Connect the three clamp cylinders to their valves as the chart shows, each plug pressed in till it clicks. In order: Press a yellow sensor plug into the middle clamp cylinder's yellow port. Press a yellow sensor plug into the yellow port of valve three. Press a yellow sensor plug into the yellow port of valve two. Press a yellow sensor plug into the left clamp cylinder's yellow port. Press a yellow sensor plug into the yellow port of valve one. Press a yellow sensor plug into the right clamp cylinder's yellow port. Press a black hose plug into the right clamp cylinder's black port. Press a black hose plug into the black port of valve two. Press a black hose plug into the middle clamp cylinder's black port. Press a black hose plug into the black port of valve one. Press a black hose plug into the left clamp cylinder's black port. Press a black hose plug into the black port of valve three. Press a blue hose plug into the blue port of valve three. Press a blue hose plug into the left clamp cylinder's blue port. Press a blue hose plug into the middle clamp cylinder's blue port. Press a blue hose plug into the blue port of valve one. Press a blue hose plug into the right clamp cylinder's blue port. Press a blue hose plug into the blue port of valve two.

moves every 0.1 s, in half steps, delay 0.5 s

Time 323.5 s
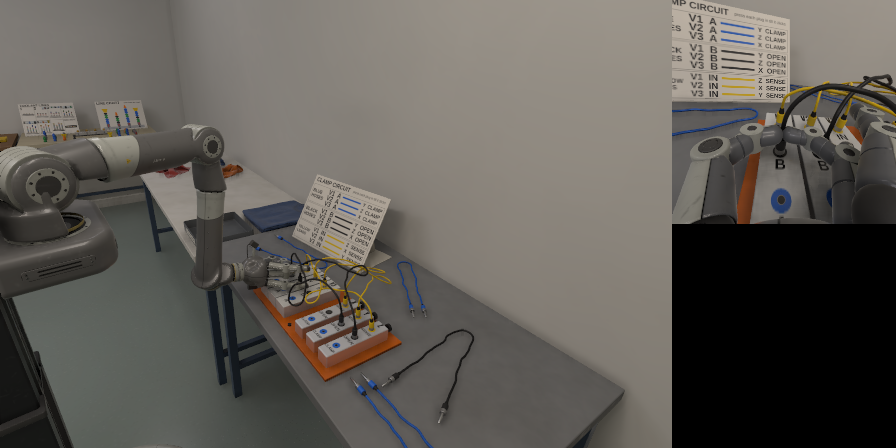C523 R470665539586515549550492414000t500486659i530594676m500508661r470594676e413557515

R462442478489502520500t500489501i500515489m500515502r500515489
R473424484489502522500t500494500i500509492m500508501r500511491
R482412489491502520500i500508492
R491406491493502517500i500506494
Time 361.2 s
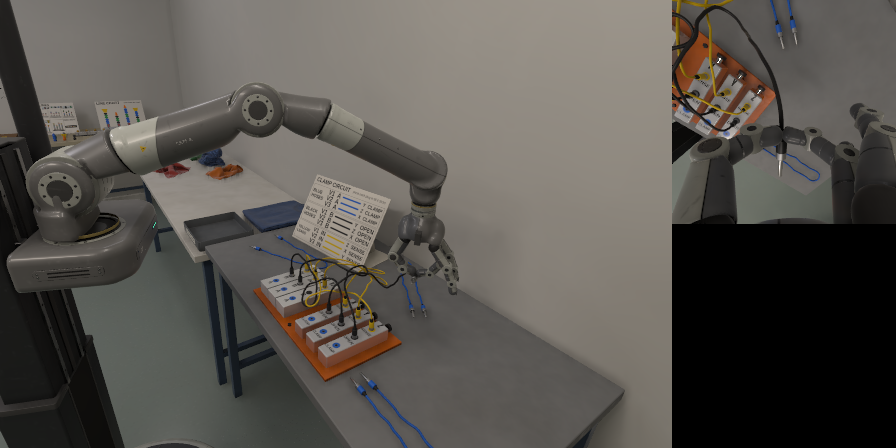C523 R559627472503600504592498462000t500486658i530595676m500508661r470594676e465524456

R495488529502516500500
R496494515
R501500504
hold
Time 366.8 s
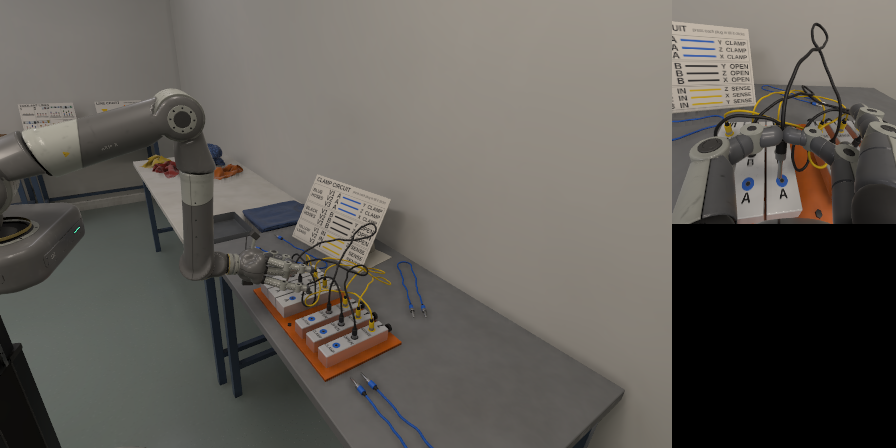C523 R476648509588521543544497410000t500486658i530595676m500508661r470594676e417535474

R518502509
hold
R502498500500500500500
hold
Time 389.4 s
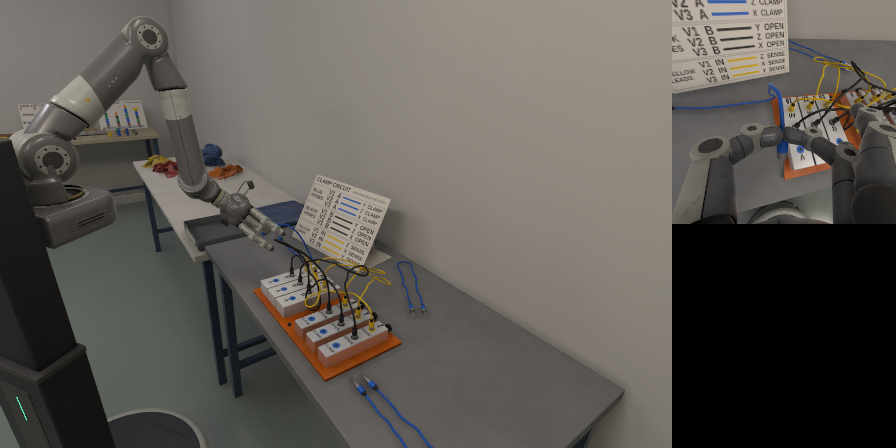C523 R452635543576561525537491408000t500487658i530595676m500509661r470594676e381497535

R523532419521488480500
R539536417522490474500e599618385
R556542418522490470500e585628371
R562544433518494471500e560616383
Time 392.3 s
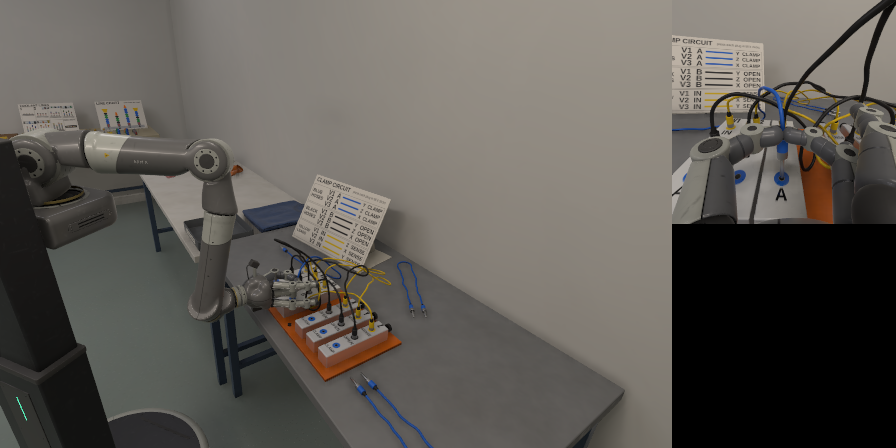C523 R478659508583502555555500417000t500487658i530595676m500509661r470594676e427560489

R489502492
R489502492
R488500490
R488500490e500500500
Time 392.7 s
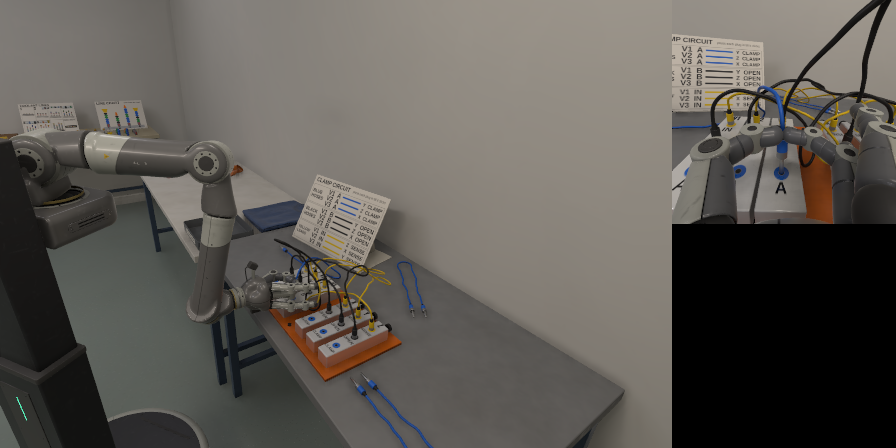C523 R476660507584502555555500416000t500487658i530595676m500508661r470594676e427561487

R488502490498500502500
R491506491496500503500
R493508493495500505500t500517489m500473481
R495510495495500505500
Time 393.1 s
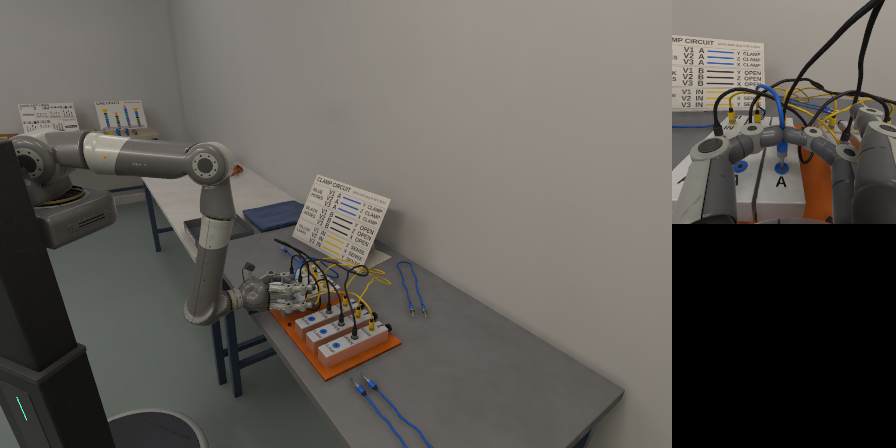C523 R475660506583502555555500417000t500487658i530595676m500508661r470594676e427562485

R495510497493500505500
R495512497493500505500
R495512497493500505500t500519488m500472479
R495512497493500505500
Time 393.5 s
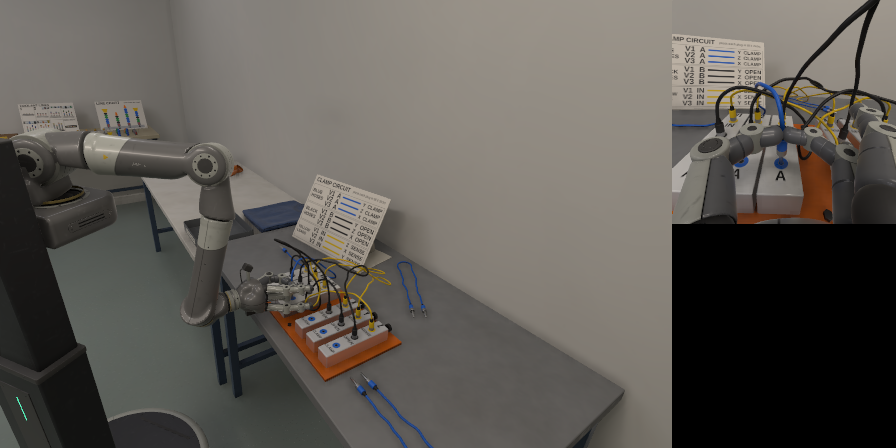C523 R474660505583503555555499417000t500486658i530595676m500509661r470594676e427562486

R495512497493502505500
R495514495493502505500
R495516495493500505500
R497518494493500505500
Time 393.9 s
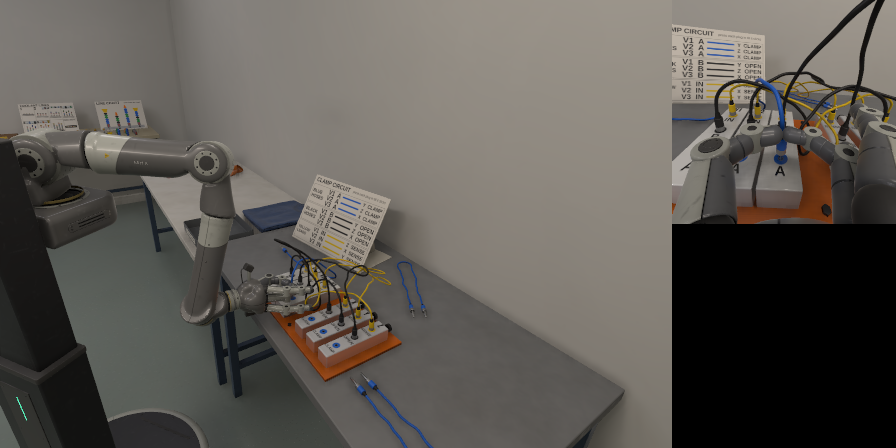C523 R474662505583507555555497417000t500486659i530595676m500508662r470594676e427562489

R495516495493502505500
R495514497493502505500
R495514495493502505500
R495514495
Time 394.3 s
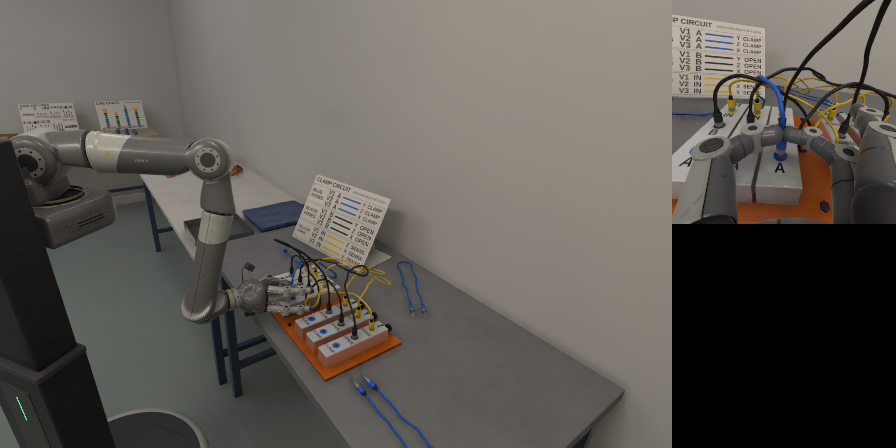C523 R473663505583511555555495417000t500486660i530595676m500509662r470594676e427561492

hold
R495514495496500503500
hold
hold
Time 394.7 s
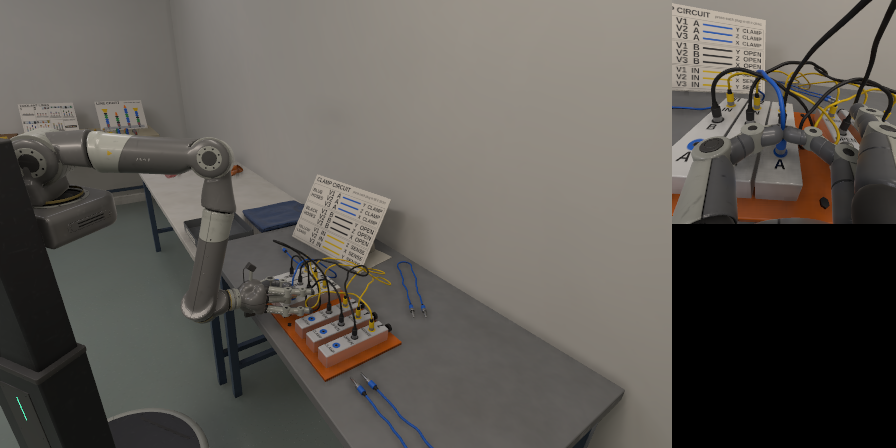C523 R474665505583514554555493417000t500486660i530595676m500509662r470594676e426561494

R498506498498500502500t500517488i500503499m500475481r500503499
R498498500500500500500t500506494i500514492m500489490r500512494
R489494496497502505500t500494497i500517491m500507496r500522488e498486512
R476490490492502511500t500489499i500521487m500514498r500521487
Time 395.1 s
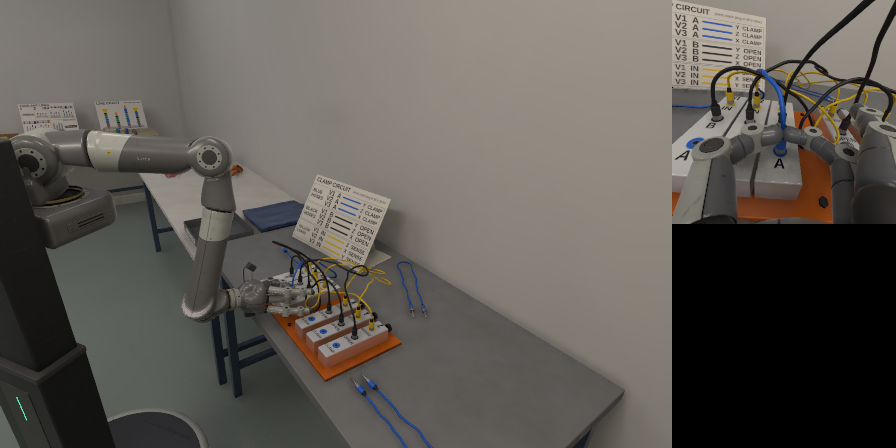C523 R474665505583515554555492417000t500486660i530595676m500509662r470594676e426561495

R455482487489502518500t500488499i500518487m500515499r500516489
R444474491488504524500t500492500m500511501r500512491e484434553
R430468507487506534500i500507494m500504500e469412582
R419464527489508542500e449396601
R427468552493512542500i500502498e431392612
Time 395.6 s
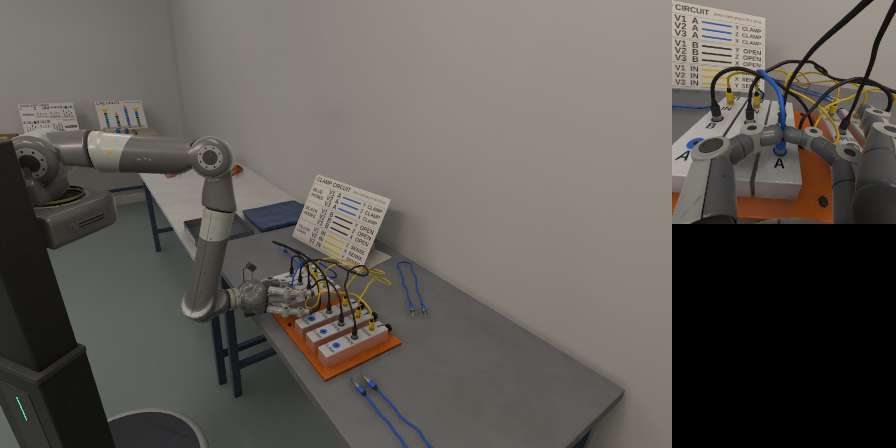C523 R473665505583516553555493417001t500485659i530605671m500509661r470605671e426560496

R449474573494514539500e413396611
R473482583496514537500e404402596
R485488583497516533500t500501500e405412576
R486488579497520529500e410420555
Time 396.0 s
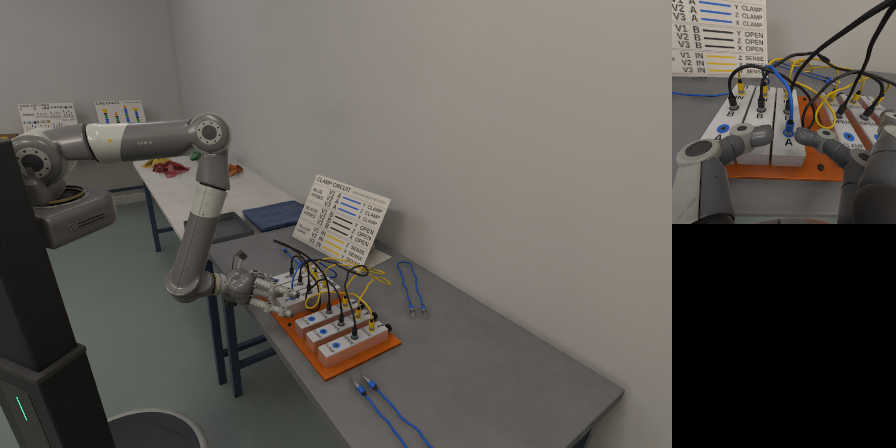C523 R461660504580536549554496416025t500475658i530623659m500523660r470624658e423546507

R486486575496522527500e415424538
R483486572496522527500e421430525
R483486568496524527500e428438516
R483486568496526527500e435446509
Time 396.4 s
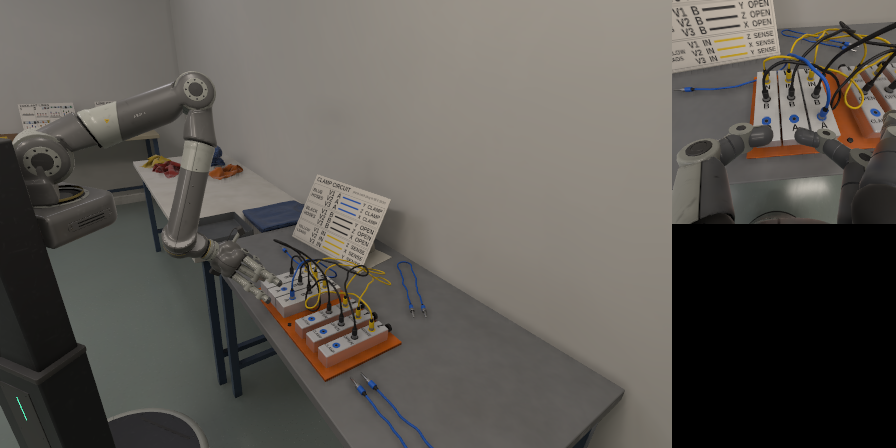C523 R449655517569560540545508411025t500475658i530624657m500523660r470625657e406523530

R483486570496526527500e446456503
R485488571496528527500e456466501
R492488574497530529500e466478503
R497492580499532529500
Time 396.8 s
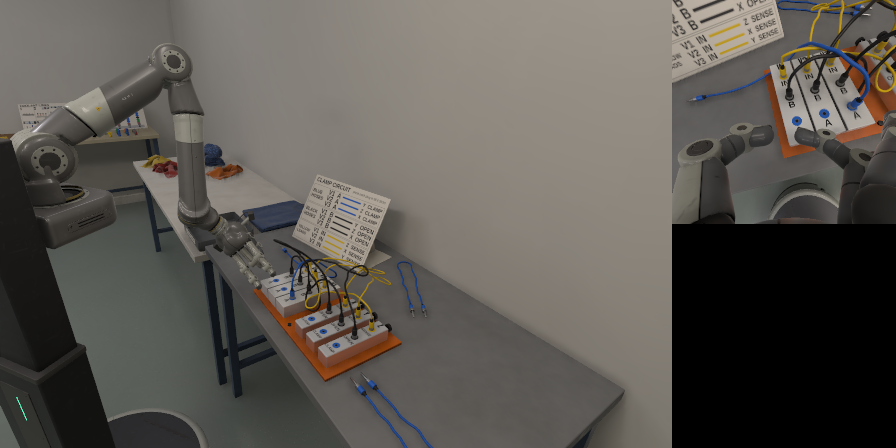C523 R446653534561574529528514405024t500475658i530625657m500523660r470625657e388508539

R499496583499534529500
R506506586499538529500
R512512587501538528500
R516518587502536526500
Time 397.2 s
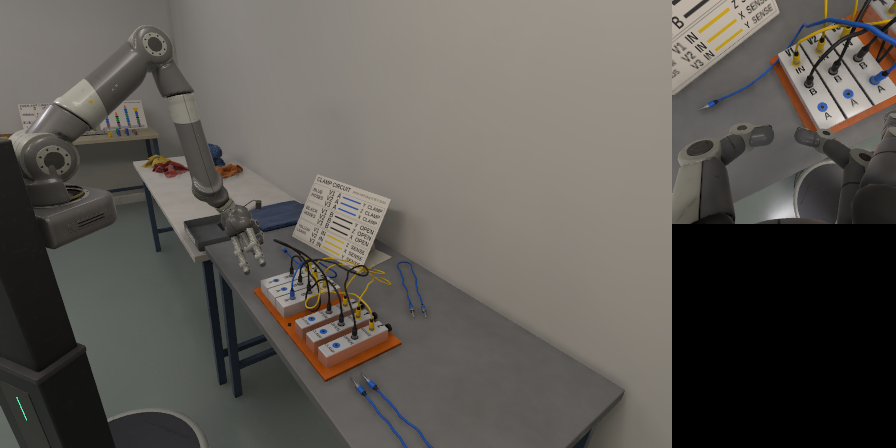C523 R442650548549585516505516401024t500476658i530625657m500523660r470625657e376498540

R520522584502536522500
R521526582501534520500e529572530
R521528580503532518500e534574523
R522528573505530515500
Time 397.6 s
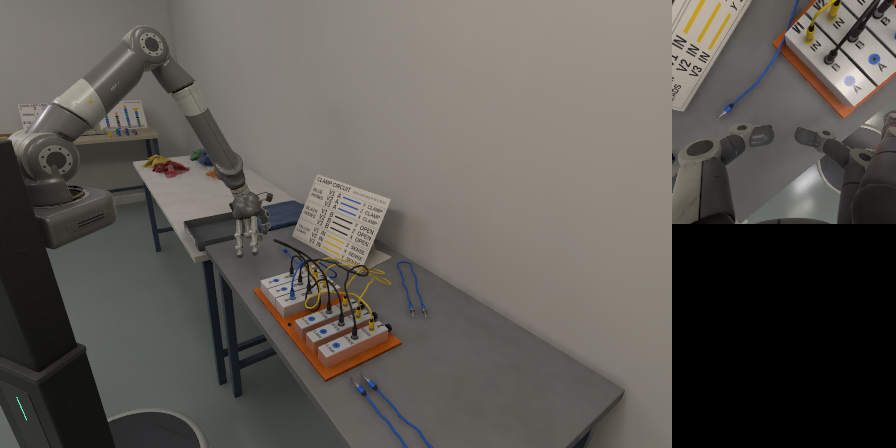C523 R442650566533594504475513404024t500476658i530625657m500523660r470625657e372500544

R522528571506528513500
R518530564506524509500
R515532552505520507500
R512532537505516505500
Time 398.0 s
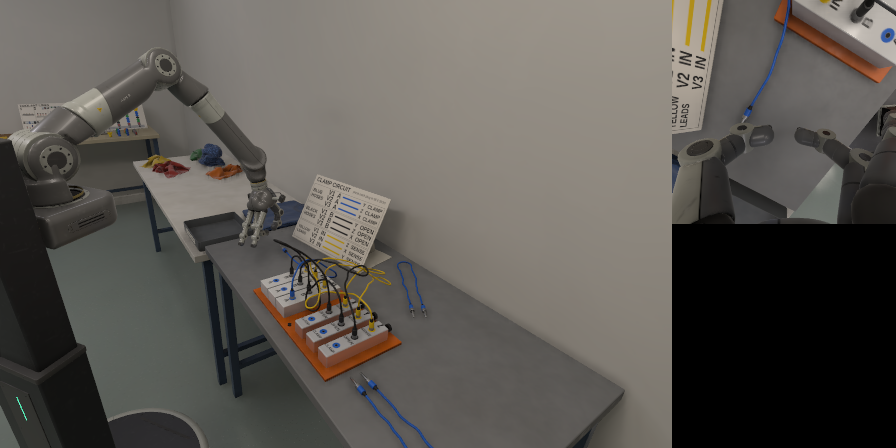C523 R446655587514599498445506417024t500476658i530625657m500523660r470625657e379518553

R510530525505512505500
R507526517503508504500
R504520512502504502500
R501510506502502500500
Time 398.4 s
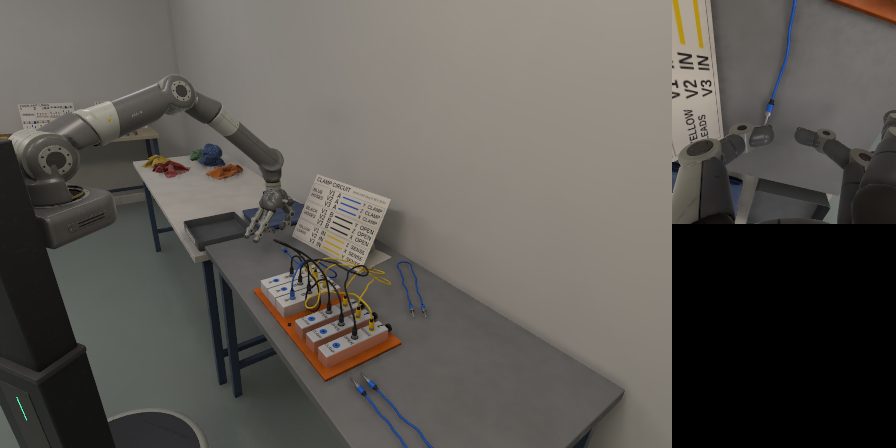C523 R450661601505600498430502429024t500476658i530625657m500523660r470625657e383531556

hold
R500500500500500500500
hold
hold
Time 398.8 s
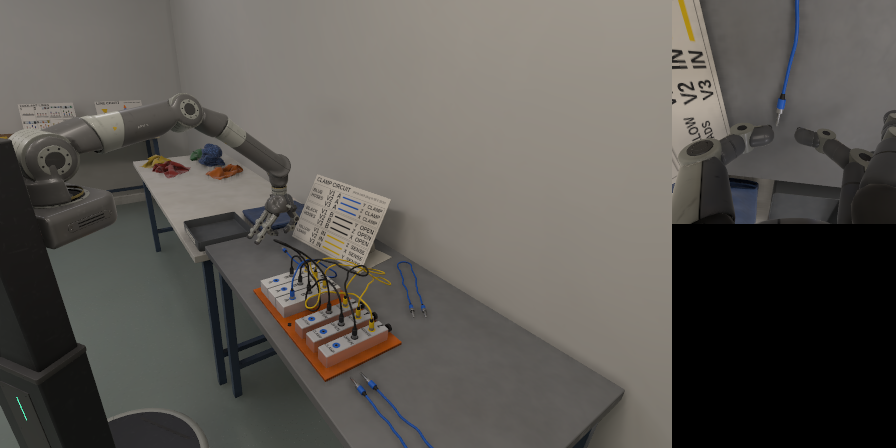C523 R451668607500600500423500436024t500476658i530625657m500523660r470625657e386544557

hold
hold
R507512491500506500500
R515528481498510502500
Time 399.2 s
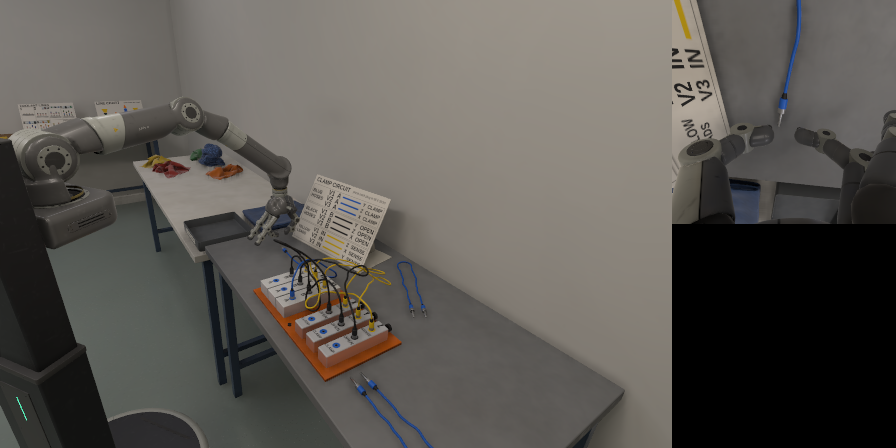C523 R452669608500600500422500437024t500476658i530625657m500523660r470625657e387545557

R520540472498512502500
R522544470498514502500
R517544477500512502500
R508544489500508502500
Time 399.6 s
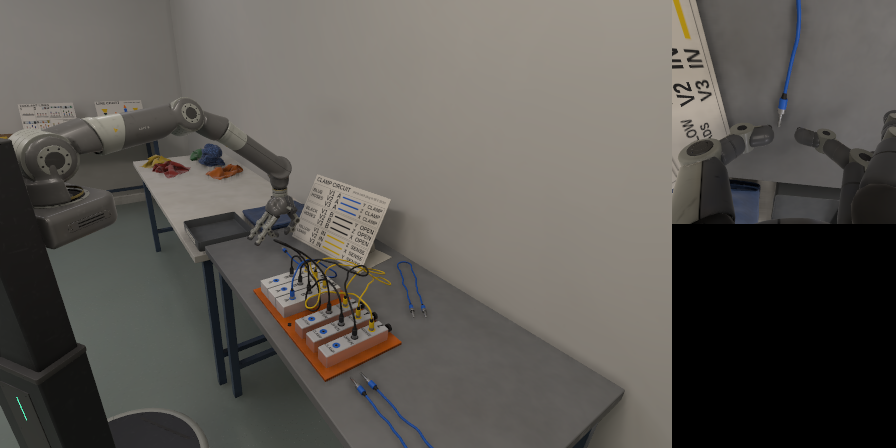C523 R452669608500600500422500438024t500476658i530625657m500523660r470625657e387546557

R503536493
R502526498
hold
R500504500
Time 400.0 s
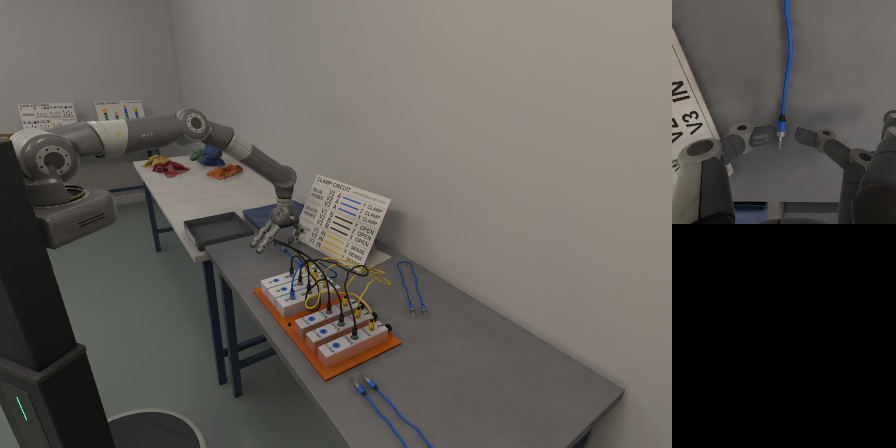C523 R456678602498600499416498446024t500476658i530625657m500523660r470625657e390553555

hold
hold
hold
hold
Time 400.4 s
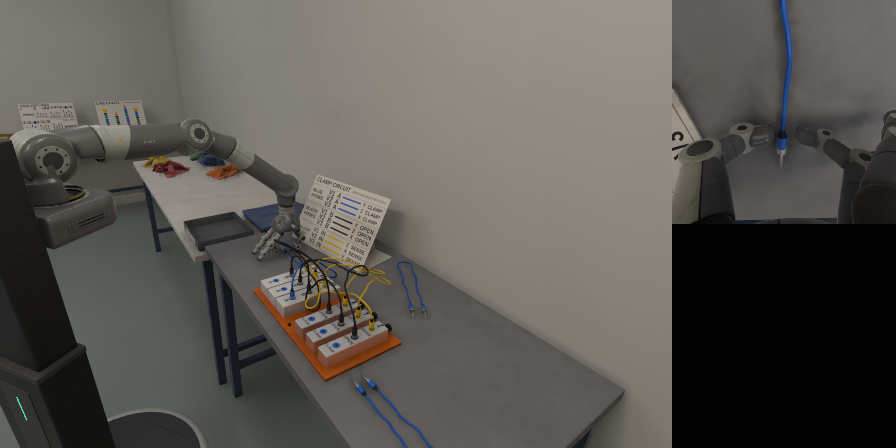C523 R457685601497600499415497448024t500476658i530625657m500523660r470625657e392561554

hold
Rt500504500m500496500
hold
R498502500t500504500m500496500
Rt500503500m500496500
R500500500t500503500m500496500
Rt500503500m500496500
Rt500503500m500496500
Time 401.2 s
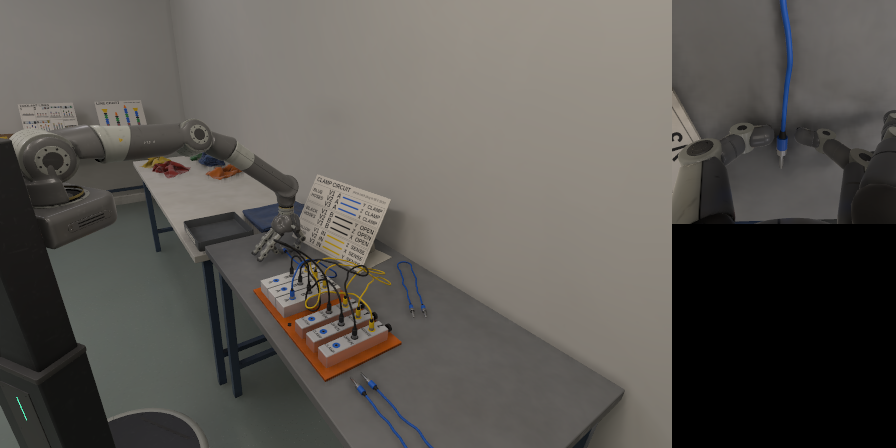C523 R457685601498600499415497448023t500476658i530625657m500523660r470625657e392561554

Rt500504500m500496501
Rt500504500m500496501
Rt500504500m500495500
Rt500504500m500495500
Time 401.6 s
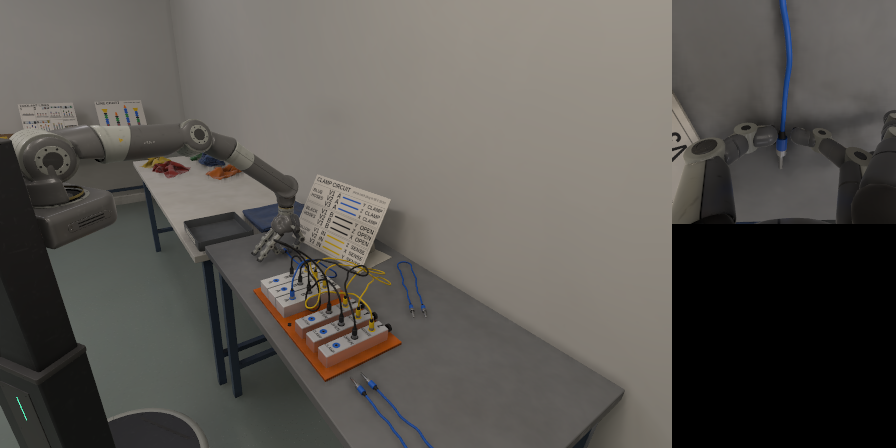C523 R457685601498600499415497448013t500481658i530625657m500517660r470625657e392561554

Rt500504500m500495500
Rt500502498i500499501m500496497
Rt500507495i500495505m500487491r500497503
Rt500513490i500493506m500478483r500493506
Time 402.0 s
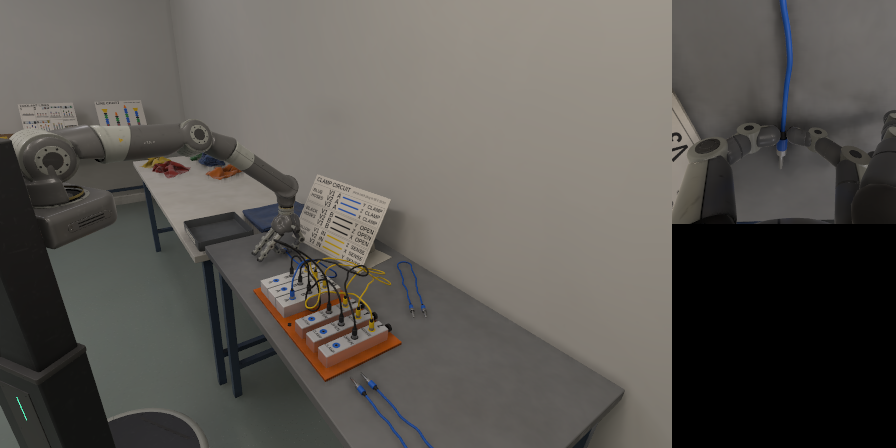C523 R457685601498600499415497448005t500484658i530625657m500512660r470625657e392561554

Rt500515489i500493506m500476482r500492506
Rt500516490i500492506m500475483r500492506
Ri500492506r500492506
Ri500492506r500492505
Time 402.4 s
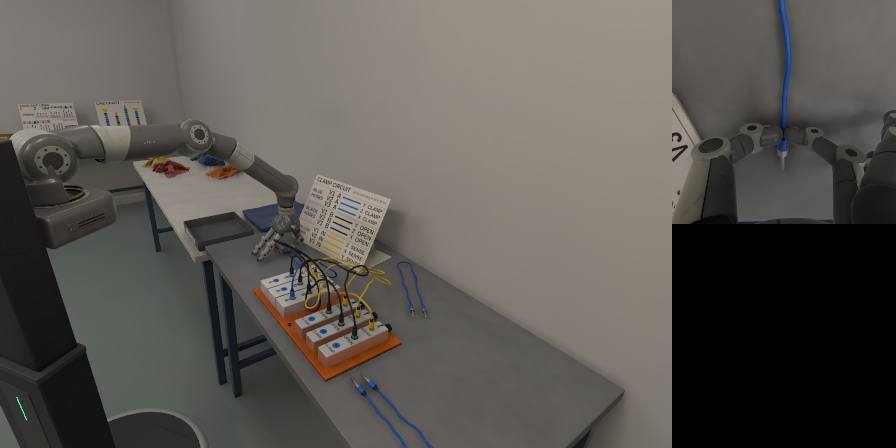C523 R457685601498600499415497448001t500486659i530625657m500510661r470625657e392561554

Ri500492505m500474482r500492505
Ri500492505r500492505
Ri500493504r500492505
R500494500t500517489i500492505r500492505
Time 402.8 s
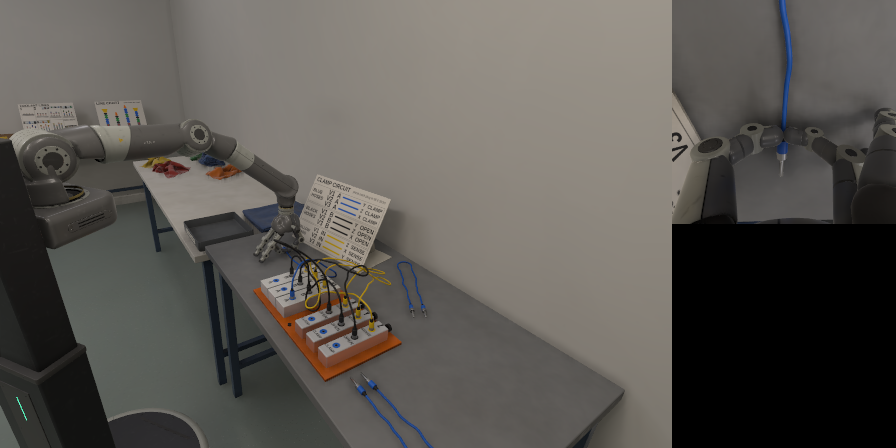C523 R457685601498600499415497448000t500487657i530617663m500509660r470616664e392561554

R500486500r500492505
R500470502
R500456500
R500446500
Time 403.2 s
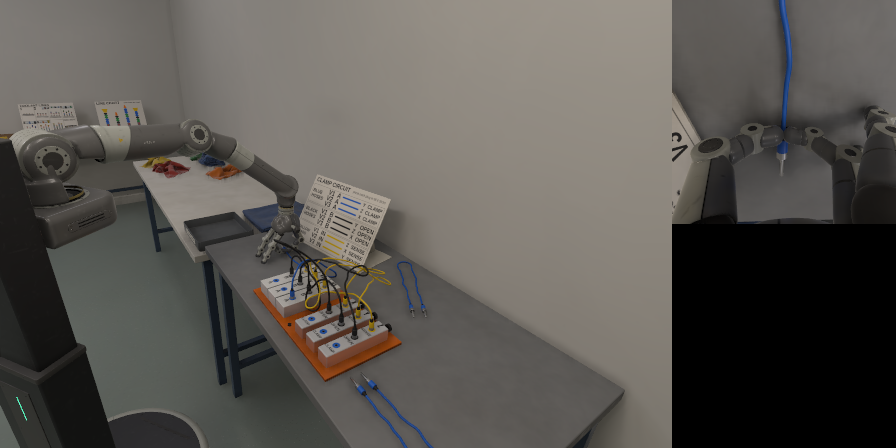C523 R457685601497600499415497448000t500487658i530608670m500509661r470607670e392561554

R500448498
R500454500
R500464500
R500476500
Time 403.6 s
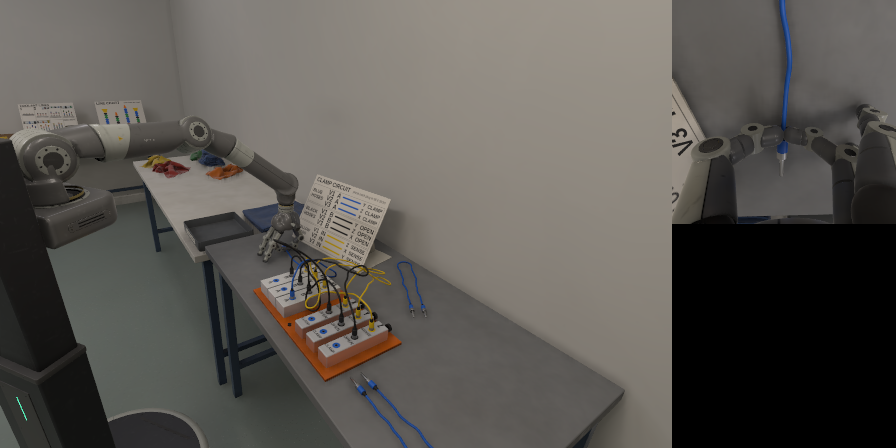C523 R457682601497600499415497448000t500487658i530601674m500509661r470600675e392557554

hold
hold
hold
hold
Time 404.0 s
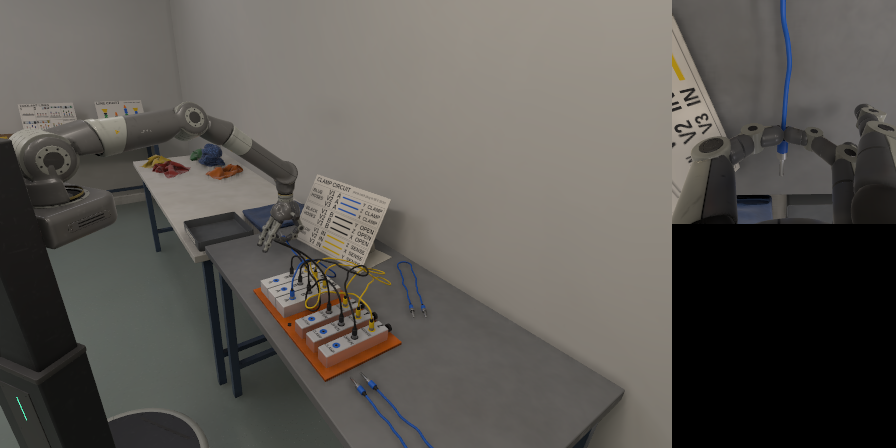C523 R457671601498600499415498448000t500487658i530600674m500509661r470598675e390548555

R496492490500490498500
R495484479497480496500
R492474465497468494500e495444493
R490468453497458492500
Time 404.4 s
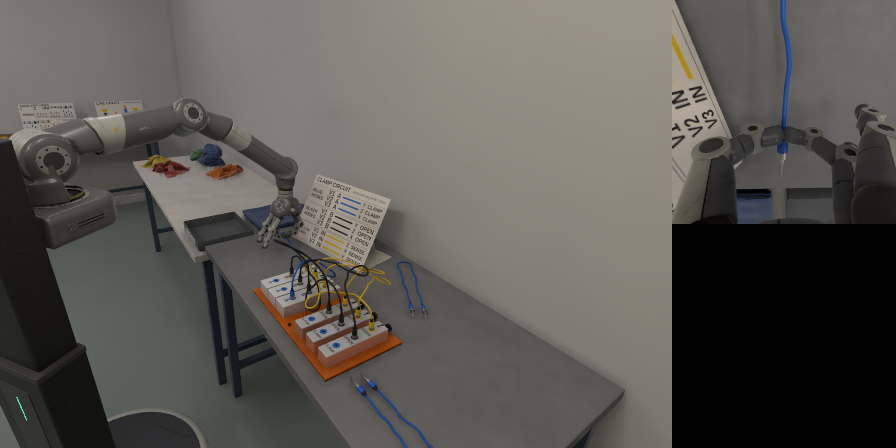C523 R457668601498600499415497448000t500487658i530600675m500509661r470598675e390546555

R490460441496448490500
R488456435494442491500
R487452433496442486500
R489454431497442484500
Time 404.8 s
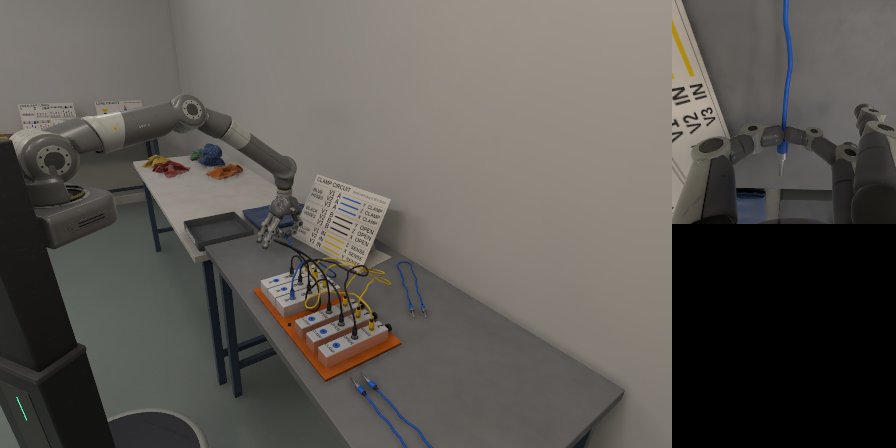C523 R456666599499600498419498441000t500487658i530600675m500509661r470598675e389542555

R487456429499444482500
R488460427499448480500
R488466425500454476500
R491474418502458473500
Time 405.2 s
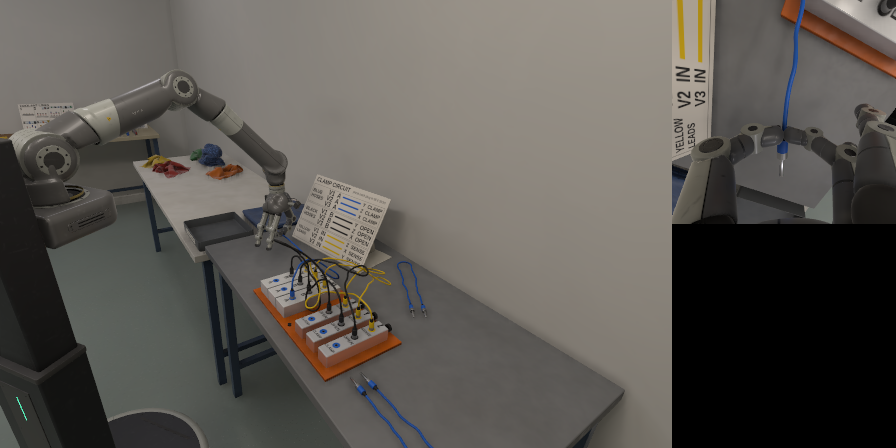C523 R454658587507600497447501415000t500487658i530600675m500509661r470598675e386523551

R493484416504464473500
R494492414506470473500
R495500418508474472500e516482461
R496502424508478472500e522498472
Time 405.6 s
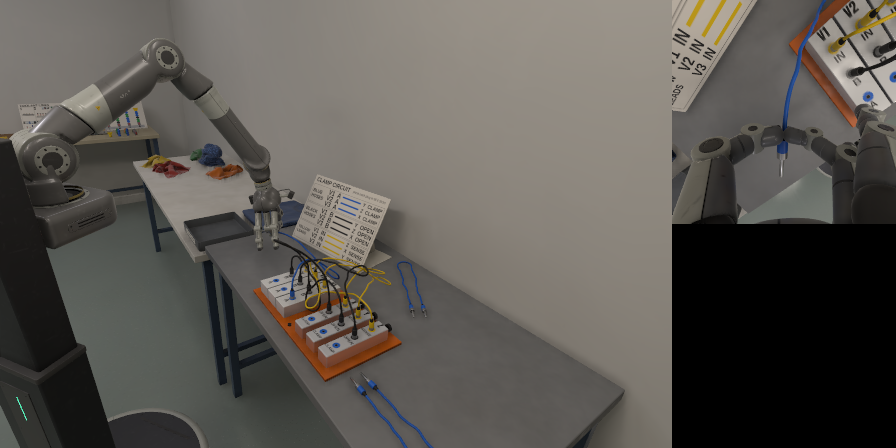C523 R452648571522597503489505401000t500487658i530600675m500509661r470598675e382504540

R499504429510482474500e532508475
R503506431512486474500
R508510434512488474500
R512510435512490474500
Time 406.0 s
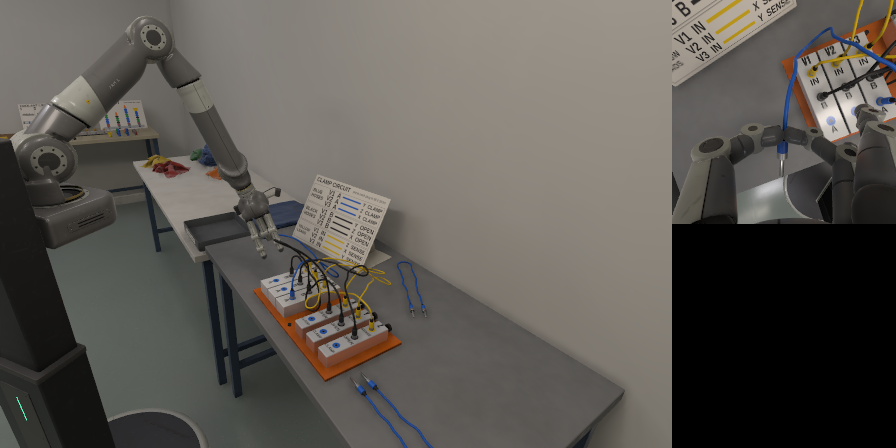C523 R450644553540591514519507402000t500487658i530600675m500509661r470598675e383493528

R514508433514492473500
R515508429514494471500
R516508424513498469500
R517508418513500468500
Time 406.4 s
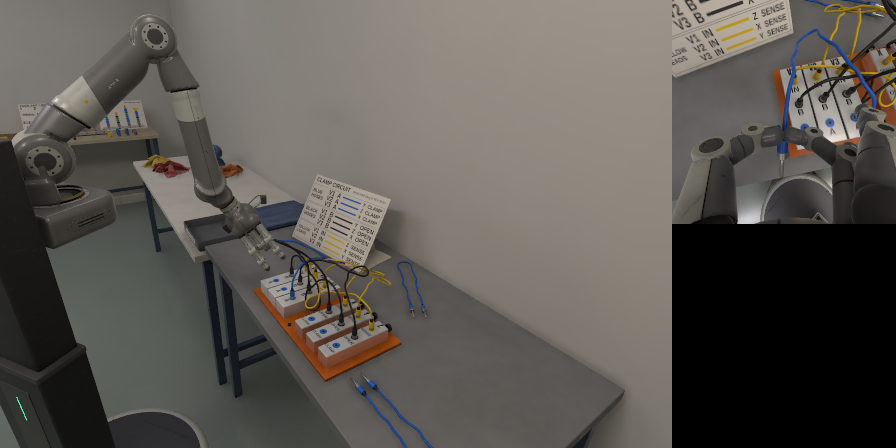C523 R450645537554580527535508407000t500487658i530600675m500509661r470598675e389494522

R519506406513504466500e578590406
R522506395512508464500e571598389
R535510393510514460500
R554516394508518460500
